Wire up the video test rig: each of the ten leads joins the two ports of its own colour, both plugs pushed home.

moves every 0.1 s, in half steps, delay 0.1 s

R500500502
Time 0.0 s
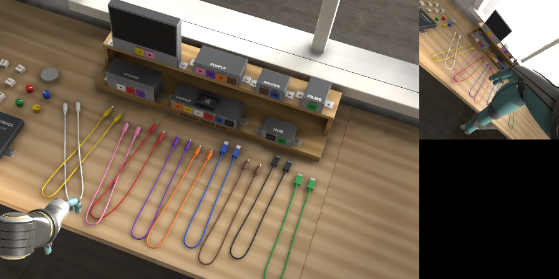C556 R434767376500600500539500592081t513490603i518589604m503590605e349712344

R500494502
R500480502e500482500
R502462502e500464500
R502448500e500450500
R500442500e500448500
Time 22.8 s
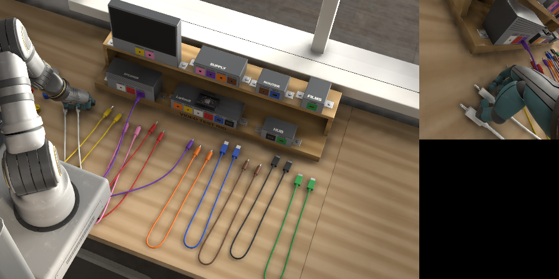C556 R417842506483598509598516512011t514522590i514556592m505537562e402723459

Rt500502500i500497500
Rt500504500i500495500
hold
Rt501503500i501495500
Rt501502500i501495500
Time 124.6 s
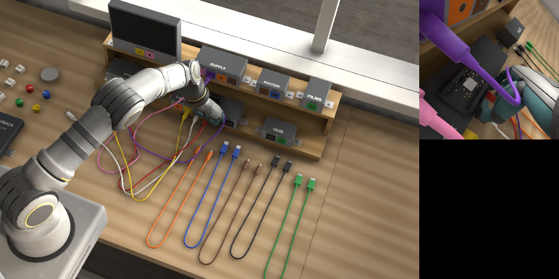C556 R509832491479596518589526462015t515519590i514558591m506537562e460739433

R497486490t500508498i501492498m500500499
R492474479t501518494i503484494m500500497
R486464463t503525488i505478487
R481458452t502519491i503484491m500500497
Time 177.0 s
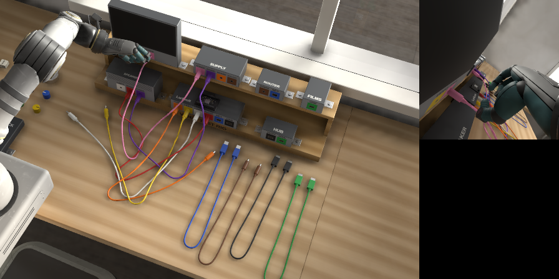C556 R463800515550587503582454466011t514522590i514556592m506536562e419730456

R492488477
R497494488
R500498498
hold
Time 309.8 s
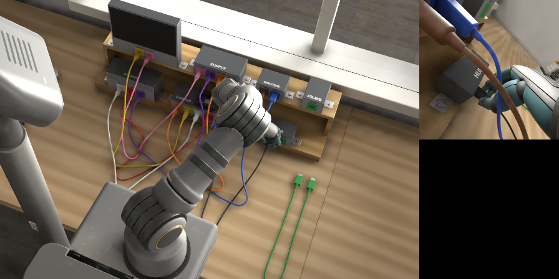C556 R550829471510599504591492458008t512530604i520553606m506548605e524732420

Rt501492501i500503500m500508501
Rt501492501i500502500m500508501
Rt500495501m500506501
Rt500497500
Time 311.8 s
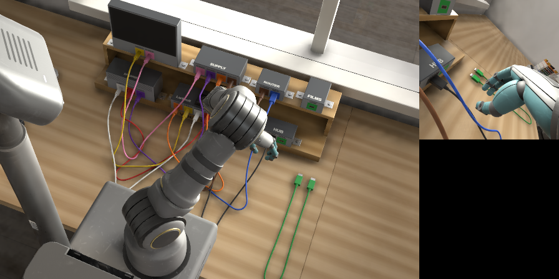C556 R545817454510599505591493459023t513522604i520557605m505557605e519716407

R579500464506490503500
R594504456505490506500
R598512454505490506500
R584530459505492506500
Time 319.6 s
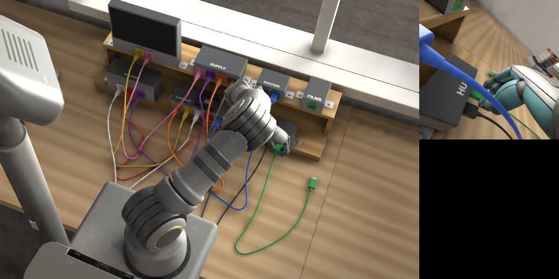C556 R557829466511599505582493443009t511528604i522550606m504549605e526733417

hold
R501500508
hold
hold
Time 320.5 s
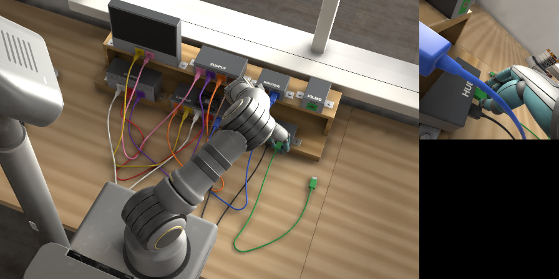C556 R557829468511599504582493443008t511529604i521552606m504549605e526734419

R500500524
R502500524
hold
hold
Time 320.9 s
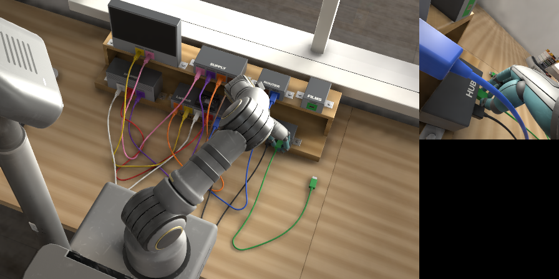C556 R557829469511599503581493442008t510531603i520553607m504550605e525736420

hold
R500498520
hold
R500498518t506524489i497480492m501485493
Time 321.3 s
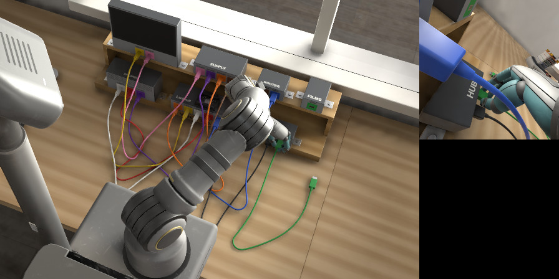C556 R557829469511599503581492442008t510531603i520553607m504551606e525736420

R499498508502498500500t509538476i495472487m500478487
R498498500500500500500t511542467i495468483m500474483
R498498500t508533479i496475488m499480488
R498498500t505511495i498491495m500494496
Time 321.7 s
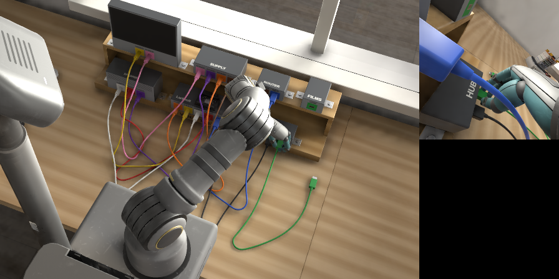C556 R557829469512599502581492442006t510532603i521553607m505550605e525735420

Rt503492501i499502498m500505500
Rt503490502i499503499m500507501
Rt503489501i499503499m500507501
Rt502490501
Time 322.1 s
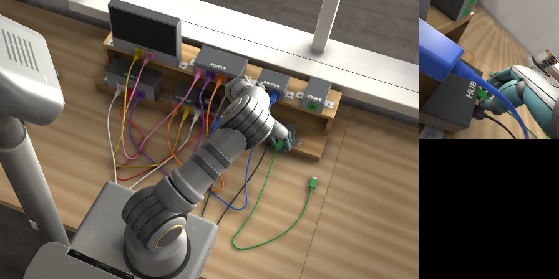C556 R557829469512599503581492442014t512529604i520556605m505555605e525735420

Rt501489501m500501500
R498500500t501489502i500500501m500499500e506502495
R493490493t500489502e505490487
R488478481t500488502i500499500
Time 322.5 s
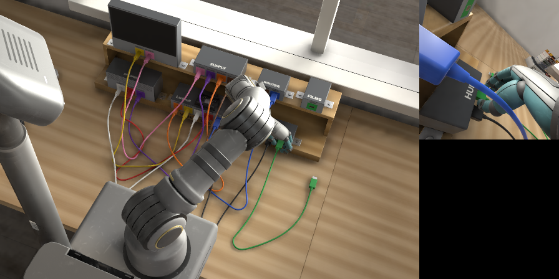C556 R558828468512599503581492442019t514526603i520557605m505557605e526735419

R482464466
R479458450t498491501
R478458442t498501500
R478462440t499506499
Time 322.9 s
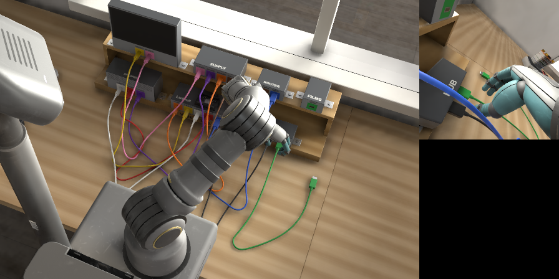C556 R554821461512599503581492443029t513515605i520556605m505557605e525726413

R481470450t499507499
R486478459e493470469
R492488477t500503500
hold
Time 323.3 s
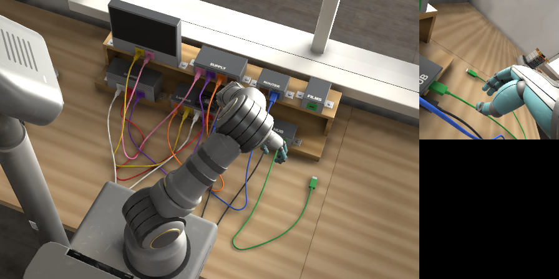C556 R551817453512599503581492442022t513522604i520556605m505557605e523719407

hold
hold
R517498492500496500500t500498500i500502500m500502500
R537498484502490502500
R563500472504484502500
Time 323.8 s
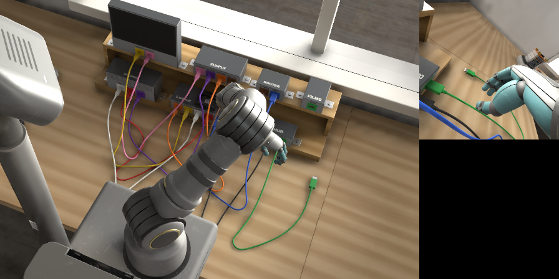C556 R552817452511599503582492443023t513522605i520557605m505557605e523718405

R583502464504480504500
R598506458505474506500e517492446
R604512455505472506500e523500445
R593528461505474506500e530514457
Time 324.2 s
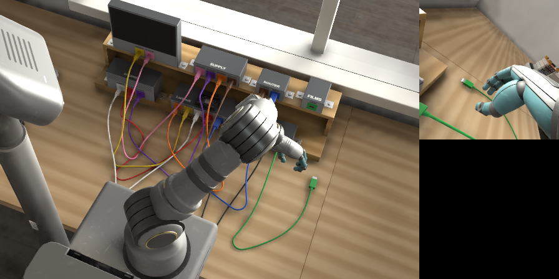C556 R565817447509599507588496453025t513521605i520558605m505558605e525717399

R573542469503480506500
R546550481502488504500
R523546492
R508530497
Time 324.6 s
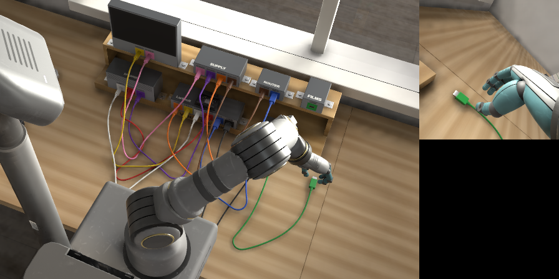C556 R579824441504600509594500465025t513521605i520558605m505559605e530720393

hold
hold
hold
R501516510
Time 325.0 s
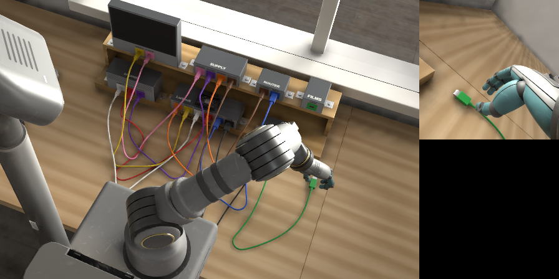C556 R580828440504599510594500465025t513521605i520558605m505559605e532723394

R504532518
R504546520
R503548512
R501542506
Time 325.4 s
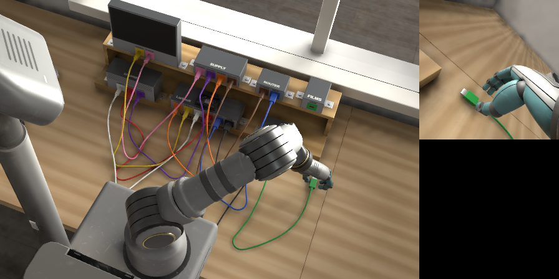C556 R580835443504599510594500465025t513521605i520558605m505559605e534728398

R500532502
R500520502
hold
R500502500
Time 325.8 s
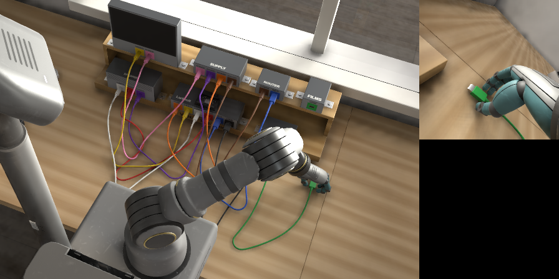C556 R581839443504599510594500465025t513521605i520558605m505558605e536731399

hold
Rt500506500i500496500m500496500
hold
Ri500496500m500495500
Rt500505500i500496500m500496500
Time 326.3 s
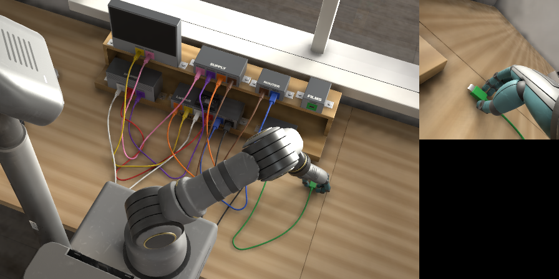C556 R581839443504599510594500465016t513526605i520554605m505555605e536732399

Rt500505500i500496500m500496500
Rt500499500i500501500m500496500
Rt500499500i500501500m500496501
Rt500506498i500497499m500499499
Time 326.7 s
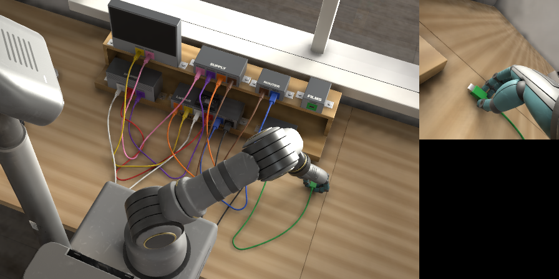C556 R580839443504599510594500465014t513526605i520554605m505552605e536731399

Rt501515495i499492498m500496498
Rt502522492i498489497m500493496
Rt503521491i498488496m500492496
Rt503521492
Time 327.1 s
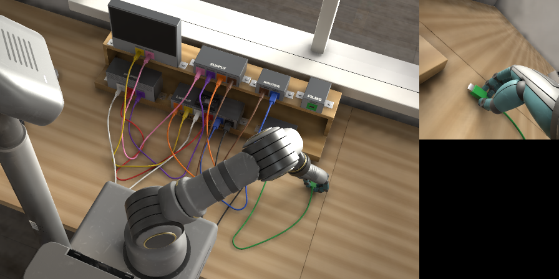C556 R580839443504599510594500465009t512530604i520553605m505550604e536732399

Rm499493497
hold
R500502502
hold
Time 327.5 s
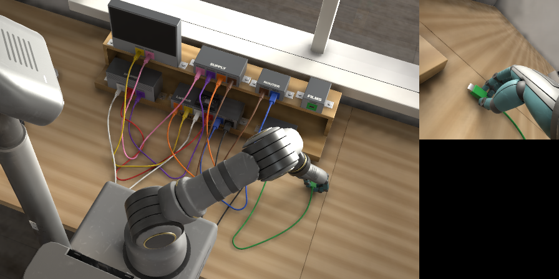C556 R580839443504599510594500465009t512530604i520553605m505550604e536732399

hold
R500480500
R500458502e490474483
R498434504
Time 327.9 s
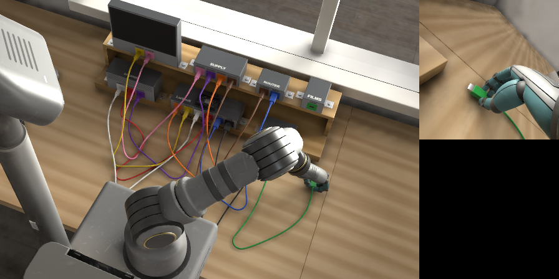C556 R580837443504599510594500465009t512530604i520553605m505550604e535731399

R493426509498498500500
R486424521
R477426532496498500500
R468418545496500500500
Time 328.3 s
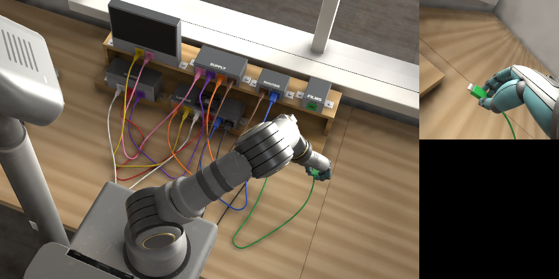C556 R579824446504599509594499466009t512530604i520553605m505550604e531723396

R461410554498504500500e469466507
R458408559500512496500
R459418556499520494500
R467442550497522492500
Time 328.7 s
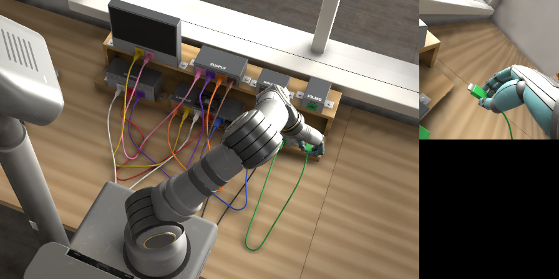C556 R572809455506600508593498462009t512530604i520553605m505550604e525717398

R478466540497518494500
R488486525
hold
R500500502
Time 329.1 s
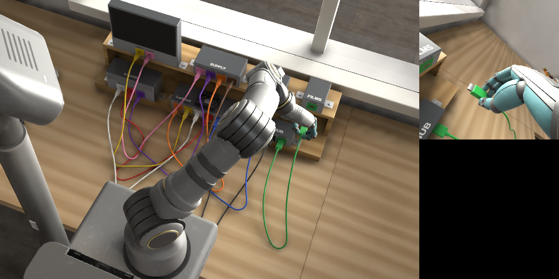C556 R568802462510599506588494453009t512530604i520553605m505550604e523717403

hold
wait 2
R505506514
R511514529
R517520545502500500500
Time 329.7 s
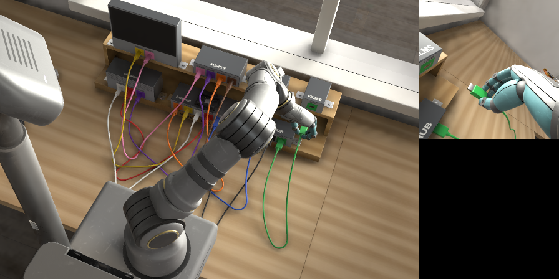C556 R568803462510599506588494453009t512530604i520553605m505550604e523717404

R519520550
R519516552502500498500e514544535
R519510548
R516504541
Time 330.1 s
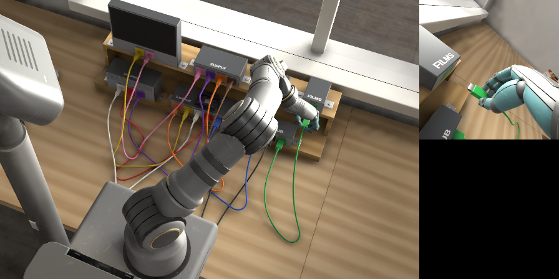C556 R572806471510599507588495453009t512530604i520553605m505550604e525724410

R511500531
R506500518
hold
hold
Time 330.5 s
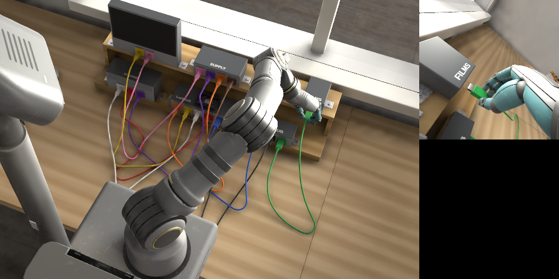C556 R574807477510599507588494453009t512530604i520553605m505550604e526729414

hold
R505498506
R507496511
R506498516
R503498514
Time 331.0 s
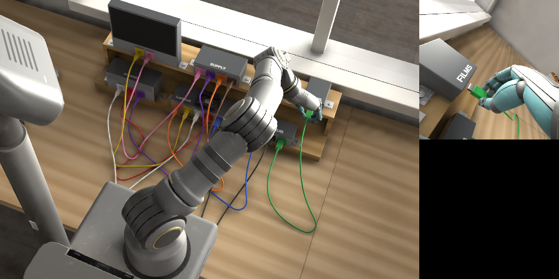C556 R574807478510599507588494453009t512530604i520553605m505550604e526730415

R501500514
R503500512
hold
hold
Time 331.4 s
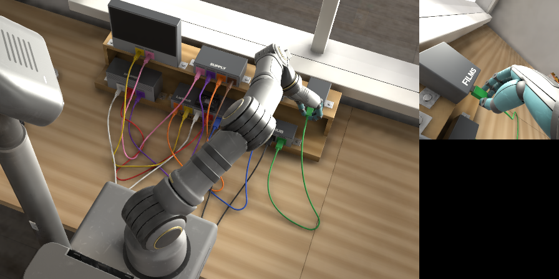C556 R575807479510599507588494453009t511531604i520553605m505550604e526732417

hold
R498498500
R495498492
R494498484
